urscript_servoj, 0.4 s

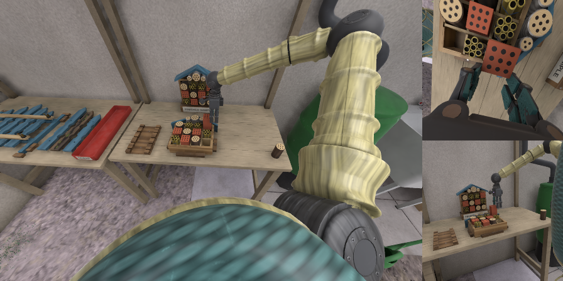R joints 126 49 36 106 -73 -61 -19, 717 -348 169, 0 0 -100, 87 -50 0, 51. Torso joints 711. Head -26 49. Camera 120 -35 735, 58 -28 -76, -44 -90 0
servoj([2.2011, 0.8581, 0.6255, 1.8508, -1.2678, -1.0695, -0.3318])
rq_move(138)
set_torso([0.711])
set_head([-0.4547, 0.8631])

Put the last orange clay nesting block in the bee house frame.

servoj([2.1880, 0.8509, 0.6152, 1.8531, -1.2849, -1.0433, -0.3107])
rq_move(156)
set_head([-0.4531, 0.8631])
